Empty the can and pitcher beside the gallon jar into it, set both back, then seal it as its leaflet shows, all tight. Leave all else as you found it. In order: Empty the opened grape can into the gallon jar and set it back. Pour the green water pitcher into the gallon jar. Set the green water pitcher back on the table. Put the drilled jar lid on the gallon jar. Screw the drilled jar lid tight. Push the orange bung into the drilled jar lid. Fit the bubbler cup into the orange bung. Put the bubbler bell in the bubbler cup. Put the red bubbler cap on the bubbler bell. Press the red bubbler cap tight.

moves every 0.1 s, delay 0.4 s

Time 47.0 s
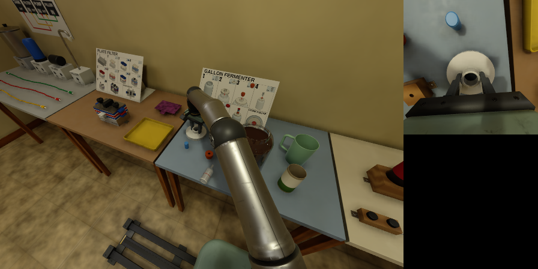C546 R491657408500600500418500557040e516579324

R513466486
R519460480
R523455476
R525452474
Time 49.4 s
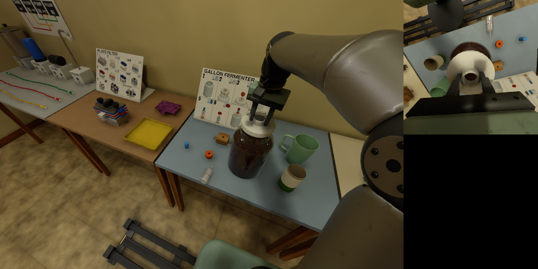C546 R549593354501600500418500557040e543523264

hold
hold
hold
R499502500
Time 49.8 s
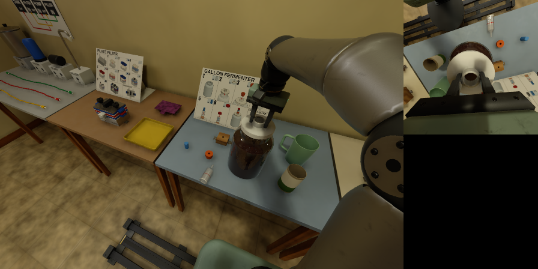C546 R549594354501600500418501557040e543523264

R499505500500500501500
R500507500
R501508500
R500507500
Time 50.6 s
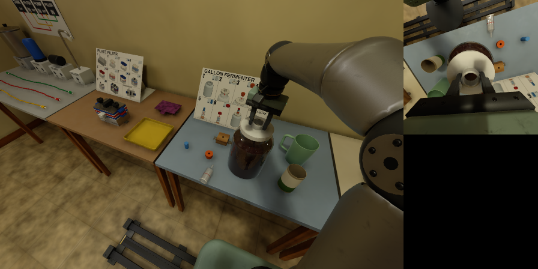C546 R549597354500600500418500557040e544524265

hold
R500501501500505500500
R500501501500514500500
R500501501500526500500
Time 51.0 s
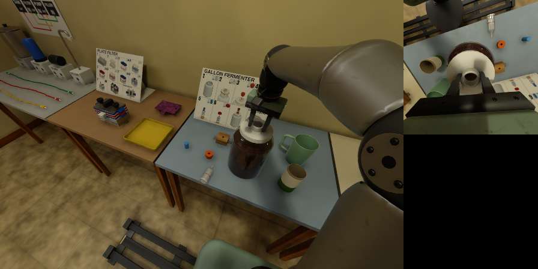C546 R549599354500600500418500557040e544524265

R500502501500537500500
R500501501500543500500
R500501501500545500500
R500501501500546500500
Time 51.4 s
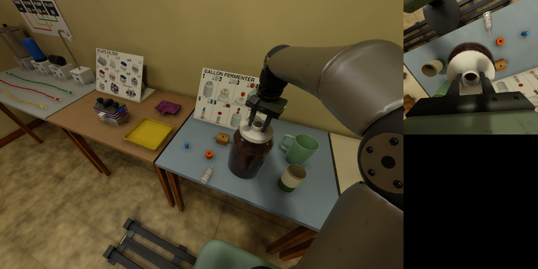C546 R549599354500600500427500568040e543524265

R500502501500546500500
R500502501500546500500
R500501501500546500500
R500501501500546500500
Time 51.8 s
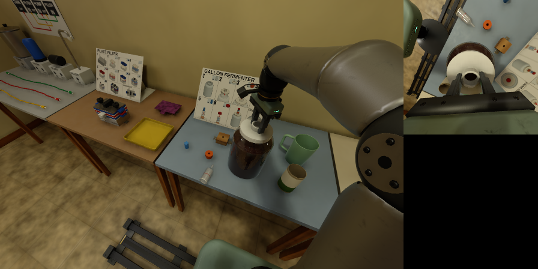C546 R549599354500600500483500599040e543524265

R500501501500546500500
R500502501500545500500
R500501501500545500500
R500501501500546500500
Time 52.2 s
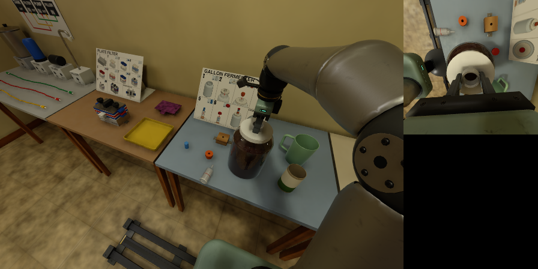C546 R549599354500600500550500587040e542524265

R500501501500546500500
R500502501500546500500
R500501501500546500500
R500501501500546500500
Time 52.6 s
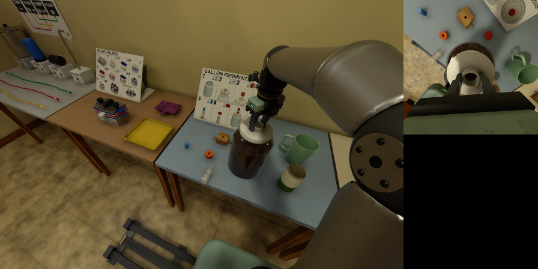C546 R549600354500600500594500535040e542524265

R500501501500545500500
R500502501500545500500
R500502501500546500500
R500501501500546500500
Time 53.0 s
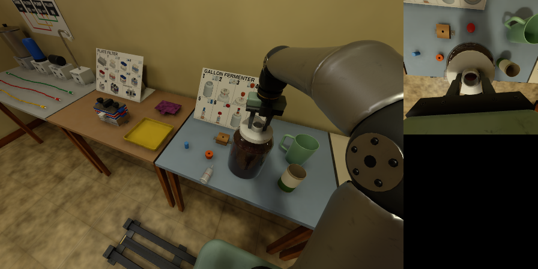C546 R549600354500600500594500467040e541524265

R500501501500546500500
R500501501500546500500
R500501501500546500500
R500502501500545500500
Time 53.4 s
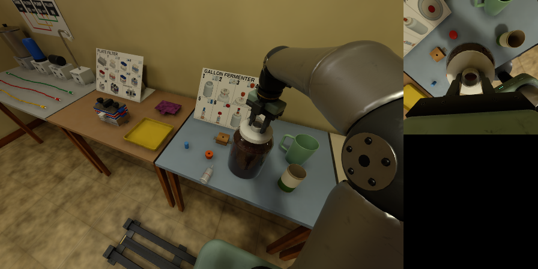C546 R549600354500600500552500415040e540524266

R500501501500545500500
R500501501500546500500
R500501501500546500500
R500502501500545500500
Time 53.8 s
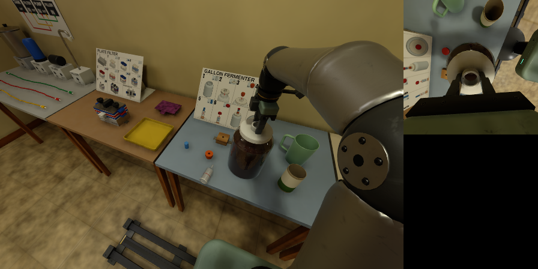C546 R549600354500600500485500401040e539524266

R500501501500539500500
R500501501500530500514
R500501501500518500500
hold
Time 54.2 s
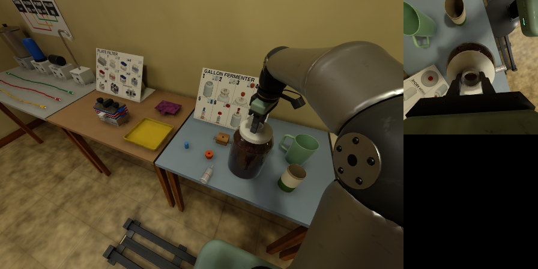C546 R549600354500600500426500433040e539524266

R500498499500488500500
R500497500500468500500
R500498500500458500500
R500499500500456500500
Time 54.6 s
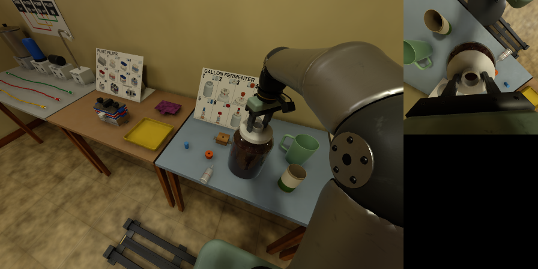C546 R549600354500600500407500464054e538524266

R500499499500456500500
R500500500500455500500
R500500500500455500500
R500500500500456500500
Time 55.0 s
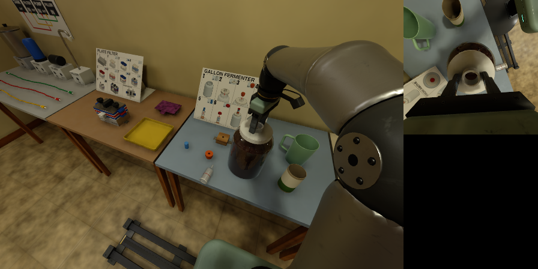C546 R549600354500600500434500425054e539524266

R500500500500456500500
R500500500500456500500
R500500500499456500500
R500500500499455500500
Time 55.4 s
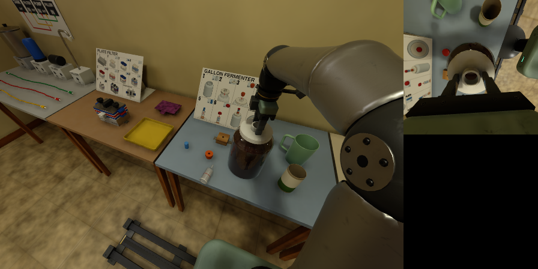C546 R549599354500600500497500400054e540524265

R500501500500455500500
R500500500500456500500
R501500500500456500500
R500500500500455500500
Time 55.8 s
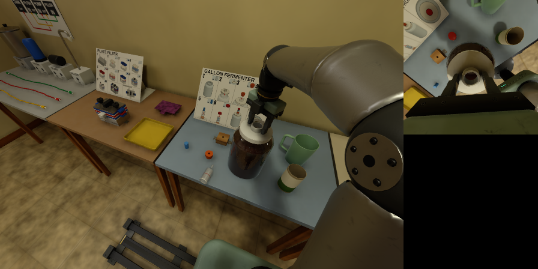C546 R549599354500600499561499421054e541524265

R500500500500456500500
R500500500500456500500
R500500500500455500500
R500500500500455500500
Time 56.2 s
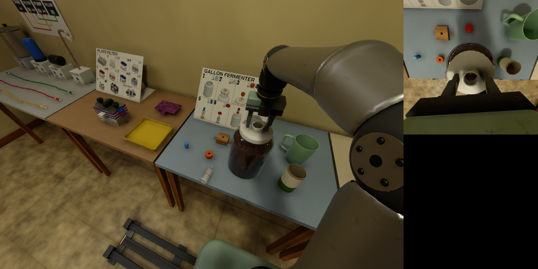C546 R549600354500600500598500478054e542524265

R500500500500456500500
R500500500500456500500
R500500500500456500500
R500500500500456500500
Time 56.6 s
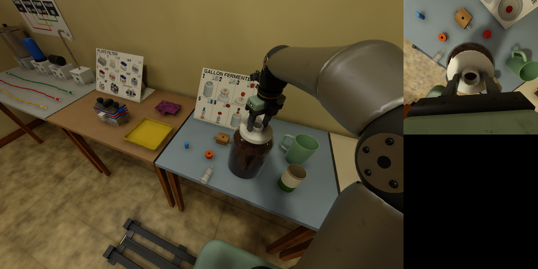C546 R549599354500600500589500545054e543524265

R500500500500455500500
R500500500500455500500
R500500500500456500500
R500500500500456500500
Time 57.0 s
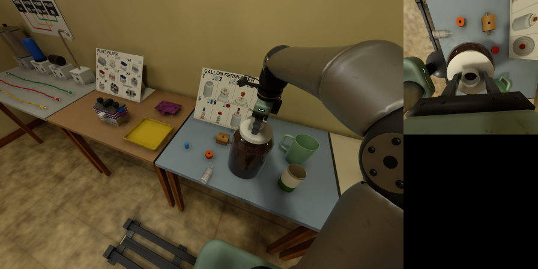C546 R549599354500600500541500591054e544524265

R500500500500456500500
R500500500500457500460
R500500500500471500460
R500500501501489500490
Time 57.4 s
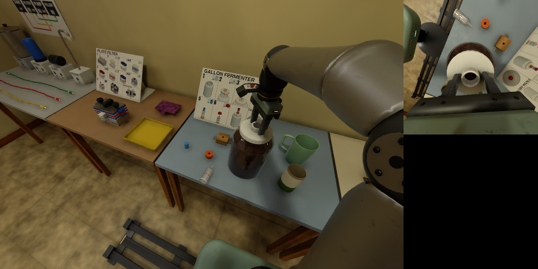C546 R549599354500600500473500596054e545524265

R500501501501498500490
R500502501500500500490
hold
hold
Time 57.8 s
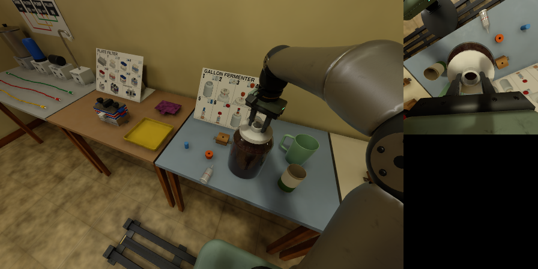C546 R549599354500600500429500570041e545524265

hold
hold
hold
R500504501500503500500
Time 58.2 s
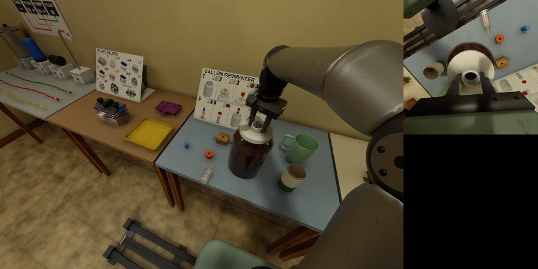C546 R549599354500600500429500570041e545524265

R500506501500512500500
R500509501500524500500
R500512501500537500500
R500514501500545500500
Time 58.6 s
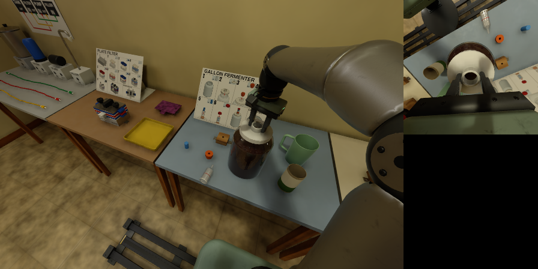C546 R549599354500600500429500570041e545524265

R500516501500547500500
R500516501500547500500
R500516501500547500500
R500517501500548500500
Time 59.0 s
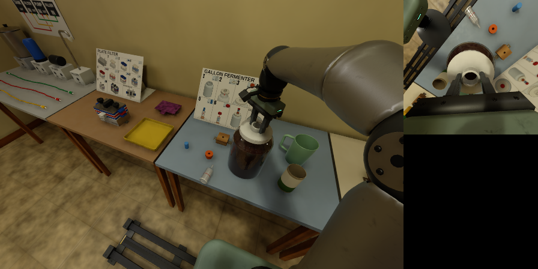C546 R549600354500600500464500593041e545524266

R500517501500548500500
R500516501499548500500
R500516501499548501500
R500517501499547500500
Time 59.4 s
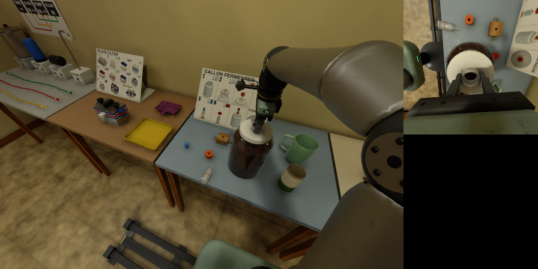C546 R549600354500600501534499594041e545524266

R500516501499547500500
R500516501499548500500
R500517501499548500500
R500517501499547500500
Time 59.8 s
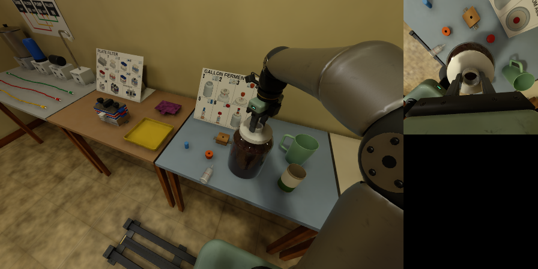C546 R549600354500600501587499549041e544524266

R500516501499547500500
R500516501499548501500
R500517501500548501500
R500517501499548500500
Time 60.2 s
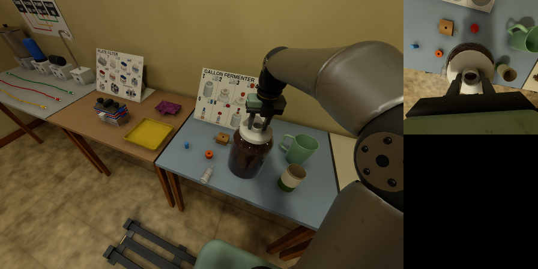C546 R549600354501600500598500480041e543524266

R500517501499548500500
R500516501499547500500
R500516501499547501500
R500517501499544501500
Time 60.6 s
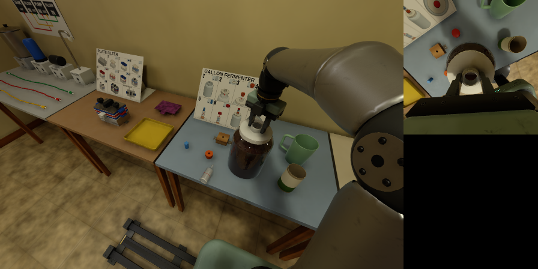C546 R549600354500600501561500421041e542524266

R500517501499535500500
R500516501500528500500
R500514500500525500500
R500514500500523500500
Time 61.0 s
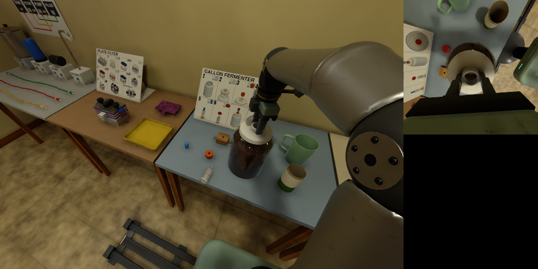C546 R549601354500600500495500400041e541524266

R500515501500518500500
R500516501500513500500
R500516501500512500500
R500516501500512500500
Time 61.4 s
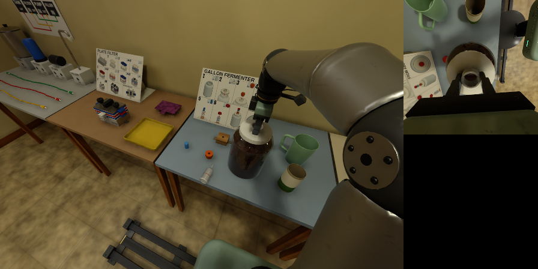C546 R549601354500600500458500409041e541524266

R500516501500512500500
R500517501500512500500
R500501501500500500500
hold
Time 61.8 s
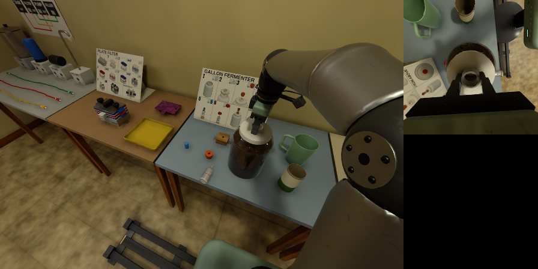C546 R549602354500600500446500416041e541524266

hold
hold
hold
R499501501500499500526
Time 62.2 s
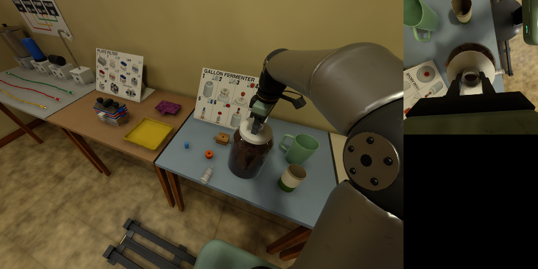C546 R549601354500600500442500418040e541524265

hold
hold
hold
R500501500
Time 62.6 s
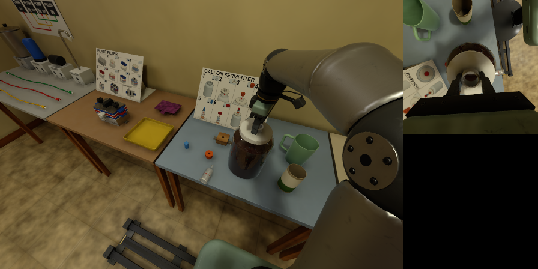C546 R549601354500600500442500418040e541524266

hold
hold
R500496500
R500490500
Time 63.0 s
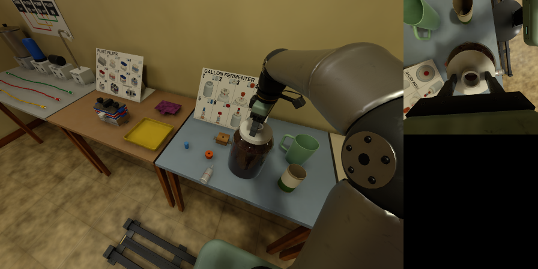C546 R549601354500600500443500418066e540524266

R498486501
R493485502
R483488505500501500500
R473493508500502500500
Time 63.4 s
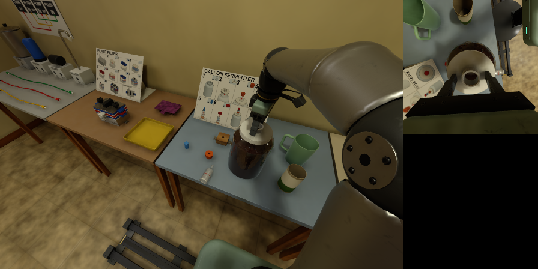C546 R549600354500600500443500418066e541524266

R465500510500503500500
R461507511500503500500
R459520512500504500500
R458532513500505500500
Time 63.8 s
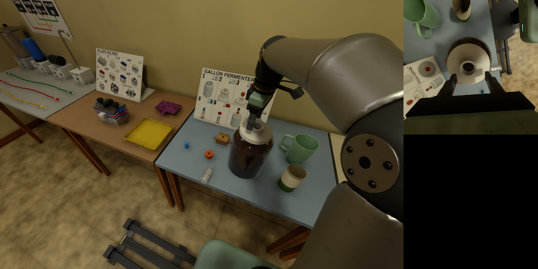C546 R543594356500600500442500418066e540524266

R461541511500505500500
R465546510500505500500
R472550509500506501500
R478553507501506501500
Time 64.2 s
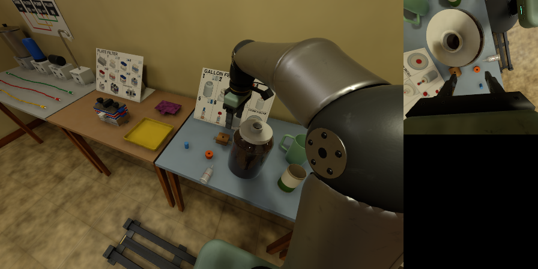C546 R526600361500600500438500422066e535526271

R486555505501505500500
R492554504500504500500
R496547503
R498536502501501500500
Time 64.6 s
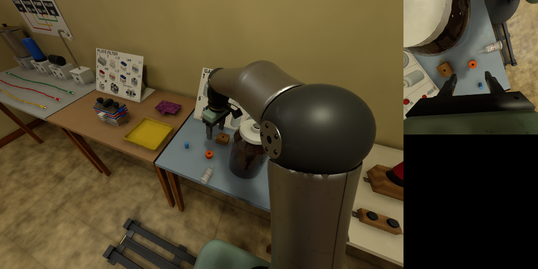C546 R512621365500600499431500428066e528531281

R499524500
R500514500
R500506500
hold
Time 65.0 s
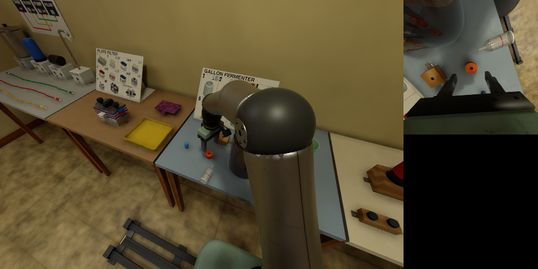C546 R508643367500600500428500431066e523537290

R500501500
hold
hold
hold
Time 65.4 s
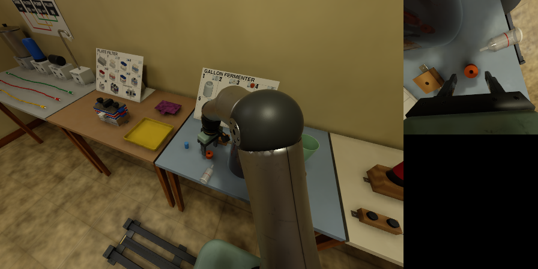C546 R508649367500600500427500431066e521539293

R500503500500501500494
R500508500
R500514500
R499518500
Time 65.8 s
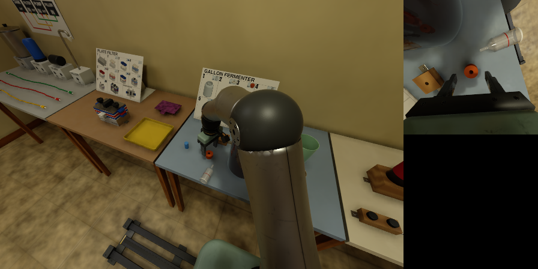C546 R508649367500600500427500431066e521540293

R499515500
R500510500
hold
R500501500
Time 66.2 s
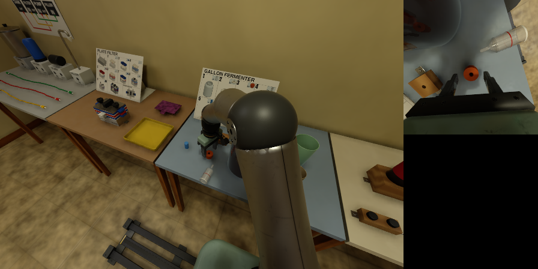C546 R508654367500600500427500432060e521541295

R500500500500500500460
R500500500499500500460
R500500500500500500460
R500501500500500500490
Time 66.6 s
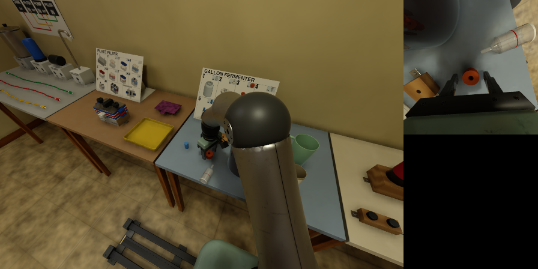C546 R508657367500600500427500432060e520543297

R500501500500500500490
R500501500500500500490
R500501500500500500490
hold
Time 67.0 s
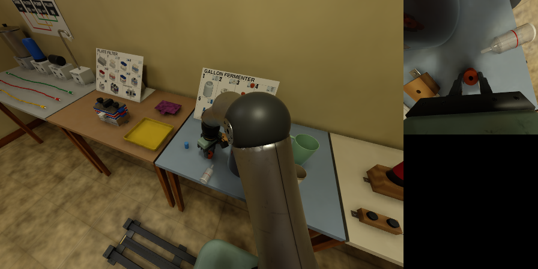C546 R508657367500600500427500432032e520543297

hold
hold
hold
R500495500
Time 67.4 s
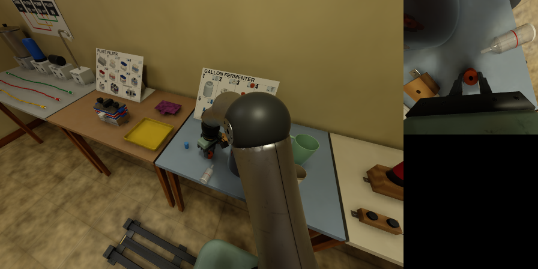C546 R508657367500600500427500432031e520543297

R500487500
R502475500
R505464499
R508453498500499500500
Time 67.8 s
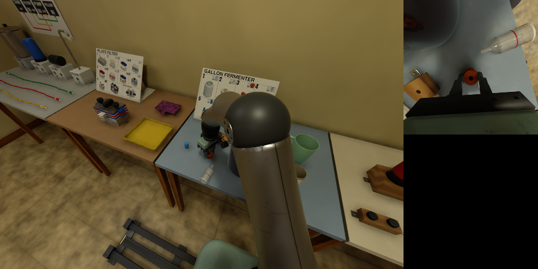C546 R508657367500600500427500432031e520543297

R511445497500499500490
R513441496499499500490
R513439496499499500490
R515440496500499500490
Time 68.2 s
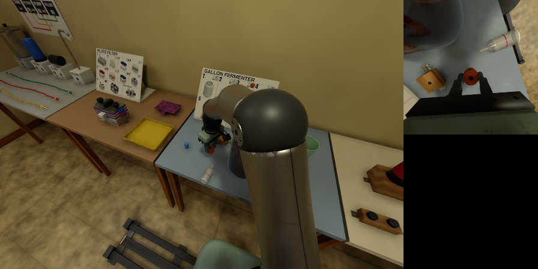C546 R509644366500600500427500432033e522539292

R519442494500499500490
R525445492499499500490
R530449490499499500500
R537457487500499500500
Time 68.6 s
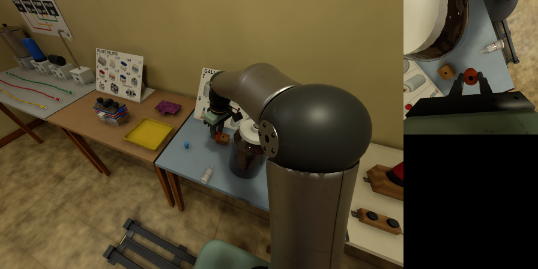C546 R515617365500600500428500431032e528531281

R542466485
R540476485
R536485488499499499500
R530496492
